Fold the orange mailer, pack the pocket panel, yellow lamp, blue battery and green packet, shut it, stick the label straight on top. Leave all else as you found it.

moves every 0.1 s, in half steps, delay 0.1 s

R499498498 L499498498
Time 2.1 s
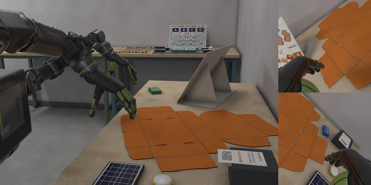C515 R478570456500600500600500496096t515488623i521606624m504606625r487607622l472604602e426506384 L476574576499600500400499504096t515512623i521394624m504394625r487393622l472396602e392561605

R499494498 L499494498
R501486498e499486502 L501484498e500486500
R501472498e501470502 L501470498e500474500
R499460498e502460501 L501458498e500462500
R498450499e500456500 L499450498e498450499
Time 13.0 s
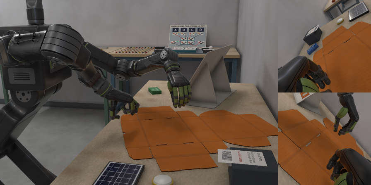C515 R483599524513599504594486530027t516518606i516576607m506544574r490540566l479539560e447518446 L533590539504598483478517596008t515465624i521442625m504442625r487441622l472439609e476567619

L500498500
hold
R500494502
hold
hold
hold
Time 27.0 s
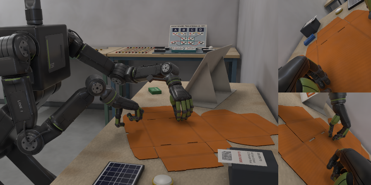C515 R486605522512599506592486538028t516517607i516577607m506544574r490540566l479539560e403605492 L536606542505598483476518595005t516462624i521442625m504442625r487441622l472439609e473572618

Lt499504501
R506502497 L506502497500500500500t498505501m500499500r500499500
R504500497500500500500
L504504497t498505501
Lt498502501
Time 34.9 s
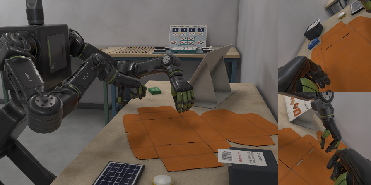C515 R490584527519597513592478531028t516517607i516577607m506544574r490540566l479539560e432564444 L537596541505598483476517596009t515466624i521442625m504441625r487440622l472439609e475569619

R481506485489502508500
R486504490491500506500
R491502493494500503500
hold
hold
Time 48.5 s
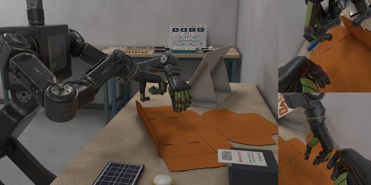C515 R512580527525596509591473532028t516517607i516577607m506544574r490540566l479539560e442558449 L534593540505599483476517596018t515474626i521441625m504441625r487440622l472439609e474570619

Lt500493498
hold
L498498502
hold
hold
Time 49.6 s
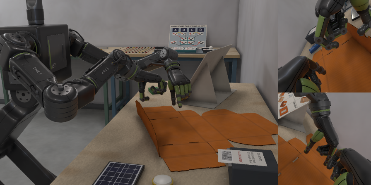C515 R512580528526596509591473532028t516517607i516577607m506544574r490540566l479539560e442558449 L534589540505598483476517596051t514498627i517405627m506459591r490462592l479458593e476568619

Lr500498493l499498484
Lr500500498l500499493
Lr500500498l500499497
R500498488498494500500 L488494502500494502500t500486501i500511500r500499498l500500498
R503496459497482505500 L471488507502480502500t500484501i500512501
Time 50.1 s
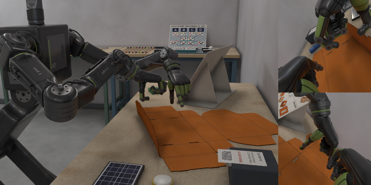C515 R512580528526596509591473532028t516517607i516577607m506544574r490540566l479539560e442558449 L534589540505598483476517596070t515512623i515397625m506457575r490461567l479461561e476568619

R506494438495472507500 L455482511502470502500t500487498i500511498
R507492430495470507500 L449480512502466502500t500491492i500511487
R507492430495470507500 L449480512503466504500t501489485i501512482
R507494432495470507500 L451480512505466503500t501490485i501509486
R509494434495470507500 L452482514505466503500t500496491i500503494e492504515
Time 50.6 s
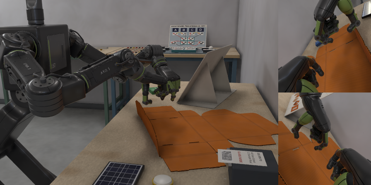C515 R514580512518598509582480553028t516517607i516577607m506544574r490540566l479539560e434550439 L523585543507599487452515586036t516490617i516420614m506457575r490460566l478461559e471572627

R508494434493470509500 L452480514503466504500t499498498i499500500
R507494432493470509500 L452482514503466504500t500493498i501506498m500500498r500500498l501500499
R507496428493470509500 L452484516505466505500t500498500i501502499m500500499r499500500l501500500
R504498426494478511500 L453488522504466510500t500495498i501506498m500500498r500500499l500500499
R500504427491492518500 L456494531504468513500t500502499i499497501m500500501r500500501l500500501
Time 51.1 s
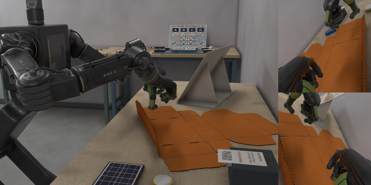C515 R516579492508599507566489575028t516517607i516577607m506544574r490540566l479539560e432546436 L511580547507600493426510566024t516481607i517426607m506457573r490460565l479461559e469574629

R497510432489504522500 L462502541505472519500i499497501
R496514440490512524500 L468510550504476526500
R493516446488516524500 L472516555503478528500e492498528
R494516450487518522500e511482504 L475518557503480528500e495482545
R492524461491516518500 L477526544504484524500e496476551
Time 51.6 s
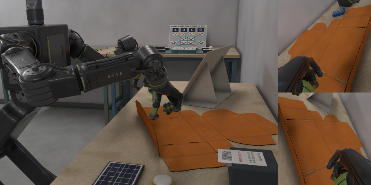C515 R515583473488599499568509572028t516517607i516577607m506544574r490540566l479539560e434543436 L500582558490599496411493545027t516482606i516424608m506457574r490460566l479461560e467575632

R489544480 L479546522502492512500e486492539
R485562494496502503500 L482564503e474516525
R486566498 L484568499
R488554498 L486554500
R492526499 L492526501
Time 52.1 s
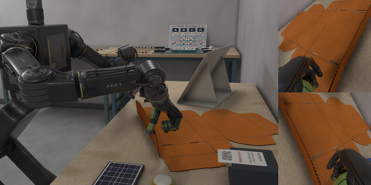C515 R512596468479598496572518567028t516517607i516577607m506544574r490540566l479539560e433545436 L495595563480598496409482538027t516482606i516424608m506457574r490460566l479461560e462575642

hold
R498496502
hold
Rt501505500i501495501 Lt501495500i501505500
hold
Ri500495500 Li501505500
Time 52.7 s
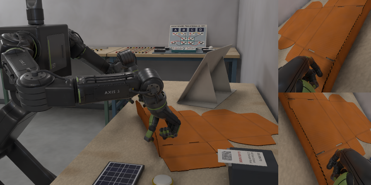C515 R511599467479598496572518567027t516518607i516576608m506544574r490540566l479539560e432546436 L494599563480598496409483538026t516482606i516425608m506457574r490460566l479461560e460577642

Rt500502500i500495500 Lt500498500i500505500
Ri500495500 Li500505500
Rt500501500i501495500 Lt500499500i501505500
Rt500496500i501495500 Lt500504500i501505500
Ri501495500 Li501505500
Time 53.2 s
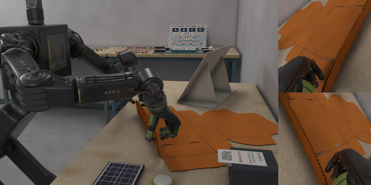C515 R511599467479598496572518567018t517523607i517568608m506544574r490540566l479539560e432546436 L494599563480598496409483538017t517477606i517433608m506457574r490460566l479461560e461577642

Ri500495500 Li500505500
Ri500494500 Li500505500
Ri501494500 Li500505500
Ri501494500 Li501505500
Ri501494500 Li501505500
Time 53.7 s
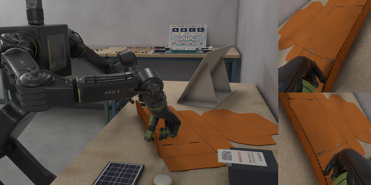C515 R511599467479598496572518567018t517519607i518560609m506544574r490540566l479539560e432546436 L494599563480598496409483538017t517481606i518440608m506457574r490460566l479461560e461577642

Ri501494500 Li501505500
Rt500502500i500498499 Li500505500
Rt500509498i501493495m500500498r500501499l500500498 Lt500497500i500502499
Rt501505499i500498499m501500500r500501500l500501500 Lt500490498i501507495m500500498r500500498l500500498
Rt501505500m500500501r500500501l500500501 Lt500495500i500502500m500499500r500499500l501500500
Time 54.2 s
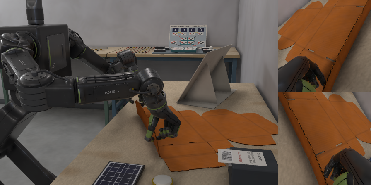C515 R511599467479598496572518567011t517522607i519552607m506544574r490540565l479539559e432546436 L494599563480598496409483538013t517480606i519447608m506457574r490460566l479461560e461577642

Rt500504499i500497499m500500501r499500500l500500501 Lt501495500m500500501r500500501
Rt500512496i502490493m500500497r500500497l500500498 Lt500496499i500503499m500500501r500500501
Rt501518492i504484487 Lt501488495i503511492m500500497r500500497l500500498
Ri504483487m500500497r500500497l501500497 Lt501482492i504517486m500500497
R496500503500500500500t500517491i504481487m500500497r500500497l501501497 L498500500m500500497r500500497l501500497
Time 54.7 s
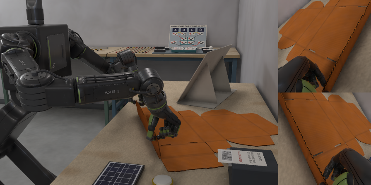C515 R511599467480598496572518567001t518531606i520550606m506544572r490540563l479539558e432546436 L494599563480598496409483538003t518471606i519450607m506457573r490460565l479461559e461577642

R498500500t500517491i504481487m500500497 Lt501483492i505519486m500500497r500500497l501500497
Rm500500497r500500497l500500498 Lt500483491i504520485m500500497
Rt501517489i505481484m500500497r500500497l500500498 Li505520484m500500497r500500497l500500498
Lt500483489m500500497r500500497l500500498
R494500503t500515490i504483486m500500497r500501498l500501498 L501500506500504500500t500485490i504518485m500500497l500500498
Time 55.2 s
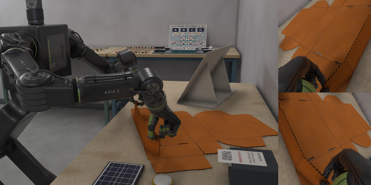C515 R511599468480598496573518566000t519534607i520548607m507544567r490540559l479540554e432546436 L494598563480598496409483538000t519466607i520452608m506457568r490460561l479461555e461577642

R482500517502500500500t500512491i504485488m500500497r500501498l500501498 L516500522500518498500t500487492i504516487m500500497r500499497l500499498
R471500533504498497500t499510493i503486490m500501498 L528500538499532496500t499489493i503514488l500499498
R469500544503494495500t499509494i503487491m500501498r499501499l500501499 L529498544497538496500t499491493i503513489m500499498
R469498548503490495500t499508494i503488491m500501499l500501499 L527498540495540497500t498492494i503513490r499499499l500499499
R469498546505484495500r499501499 L520498533495540495500i503512490m500499499
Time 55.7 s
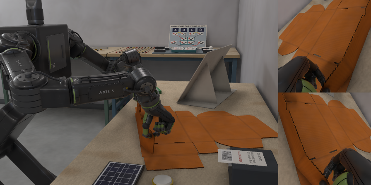C515 R507599473482598498573514567000t519533607i520548607m507544563r490541557l478541552e428547434 L499598569482598499417485554000t519466607i520451608m507456564r490459557l479460552e459573649

R467498544505480493500t498507494i503489491r500502499 L512496526495538493500t498493495i503512491r500498499l500499499
R466496542505476491500 L505496515497538492500t498494495i503511491
R468496538505472491500i503489492 L500496510497538492500
R470496537503472491500t498506495 L497494505497538492500
R472496539503472491500 L496496503497538492500
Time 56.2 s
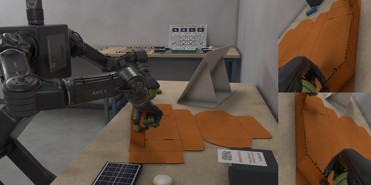C515 R499598485489599500559506580000t519533607i520549607m507545563r490543556l478542551e424549432 L503598575488599501442492581000t519466607i520451608m507455563r490457556l478459551e456569656

R474496541501472492500t497506495 L494496499497538492500t498495496
R476496542501472492500 L493496497497536492500
R477498546501472494500 L491496493497538492500
R477498546501472494500i502490492e515502508 L491496491499538492500
R477500548501472496500 L488498490499538494500
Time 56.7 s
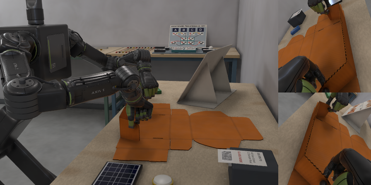C515 R493598496497600500537501593000t518534607i520548607m507545563r490543556l478542551e424551433 L502597574495600500473499596000t518466607i520452607m507455563r490457556l478459551e457568657

R479500548500472498500 L486498488499538496500
R481500548500472498500 L485498484499538496500
R485500545500472498500 L485498480500538498500
R488500540500472500500 L482498477500538498500
R489500534500472500500 L479498473500538498500
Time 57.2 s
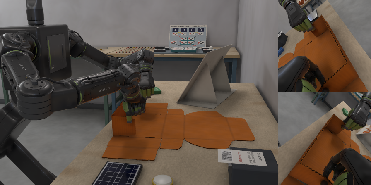C515 R488598509500600500511500599000t516534606i520548607m507545563r490543556l478542551e431552437 L499597570499600500509500600000t518466607i520452607m507455563r490457556l478459551e461568652

R487500532500472500500 L474500468500538500500
R481502533500472500500t501504497i502490493 L470500464500538500500
R477502534500472500500 L464502465502538500500
R479502532500474500500 L463500470500534500500
R487502518 L475500482500518500500
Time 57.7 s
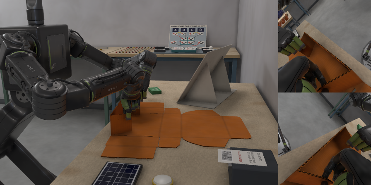C515 R484598518500600500484500599000t515534607i520549607m507545563r490543556l478542551e438554443 L492598562500600500544500590000t517466607i520452607m507455563r490457556l478459551e467569642

R495502507500496500500
L496498501500500500500
hold
hold
hold
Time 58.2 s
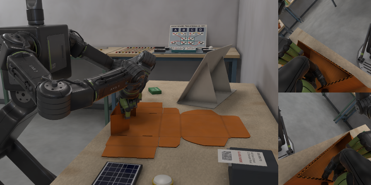C515 R483598520500600500476500597000t515534607i520549607m507545563r490543556l478542551e439555444 L489598559500600500552500586000t516466607i520451607m507455563r490457556l478459551e468570640

hold
hold
hold
hold
hold
hold
hold
hold
Rt503505496
hold
hold
hold
hold
hold
hold
hold
hold
hold
Rt504505496
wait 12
Rt505505496
hold
Lt501496497
hold
hold
hold
hold
hold
hold
hold
hold
hold
hold
Rt506505496
hold
hold
hold
Rt505504498i502493495 Lt501497499i502508494
Rt501501499i500498498 Lt500499499i500503498
Rt500499500i500501500 Lt500501500i500499501
Rt500496500i500503501 Lt500504500i499497501
Rt500494500i499507501m500500501 Lt500506500i499493501m500500501
Rt500483500i497519500m500500502r500499502l500499501 Lt500517500i498481500m500502504r500501502l501502503
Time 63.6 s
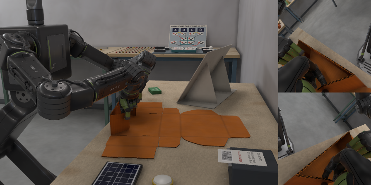C515 R483599520500600500477500597002t515531607i519551608m507545563r490543556l478542551e439555445 L489598559500600500551500586001t516469607i519450608m507455563r490457556l478459551e468570640

Rt499480502i497523500m500498507r500498506l501498505 Lt498520501i498480499m500501507r500502506l500502505
Rt500483501m500498508r500498504l500498504 Lt499517500i498483499r500501505l500501504
Rt501492500i499508500m500499507r500498506l501498505 Lt500506501m500500506r500501503l500501505
Rt501501500m500501505r500499505l501499504 Lt500499501m500500505r500502503
Rt501504500l501500504 Lt500497501r500502503l501500503
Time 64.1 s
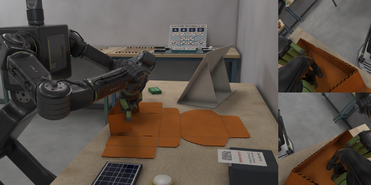C515 R483599520500600500477500597034t515510608i516575608m507543572r490540562l478539556e439555444 L489598559500600500551500586033t515490609i516426608m507457572r490459561l478461557e468570640

Rr500500502l500500502 Lt500497500r500501503
Rt500503501r500500501l500500501 Ll500500501
Rr500500501 Lt500498500l500500501
Lt500499500r500499501
hold
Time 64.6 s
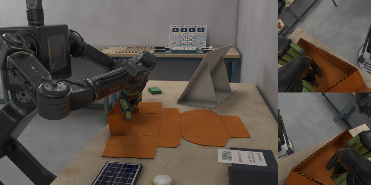C515 R483599520500600500477500597030t515514609i516575608m507544574r490540566l479539559e439555444 L489598559500600500551500586030t515486609i516426608m507457574r491461565l479461559e468570640

hold
hold
Rt501500499
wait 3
Lt500501500
hold
hold
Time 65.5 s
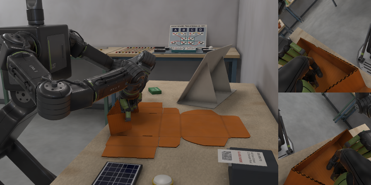C515 R483599520500600500477500597030t516514609i516575608m507544574r490540566l479539559e439555444 L489598559500600500551500586030t515486609i516426608m507457574r491460566l479461560e468570640

Rt499499500
hold
hold
hold
hold
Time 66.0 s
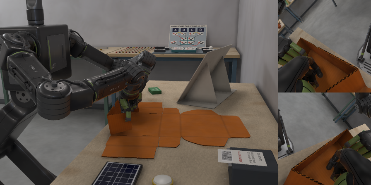C515 R483599520500600500477500597031t515513609i516575608m507544574r490540566l479539559e439555444 L489598559500600500551500586030t515487609i516426608m507457574r491460566l479461560e468570640

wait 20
R501496496500504500500 L503498504500498500500
R513496482500516500500 L521498515500486500500
R523494466500526500500 L535496527500472500500
R521494456500532500500 L536494535500466500500
R517490455500534498500 L528490538500466498500
R506470465500526498500t500501500 L517470532500474498500t500499499
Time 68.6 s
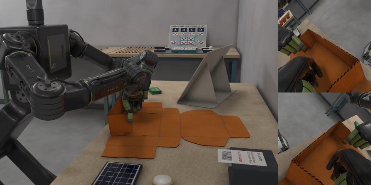C515 R487598514500600500494500600031t515513609i516575608m507544574r490540566l479539559e435554441 L495597564499600500536500593030t515487609i516426608m507457574r491460566l479461560e466569644

R500446478500518500500t501504498e487468480 L508446523500484500500t501496497
R498426488500512500500t501506498 L502424514500488500500t501494498
R499422492500508500500 L499422508500490500500
R497452496 L499450504
R498484498498502500500
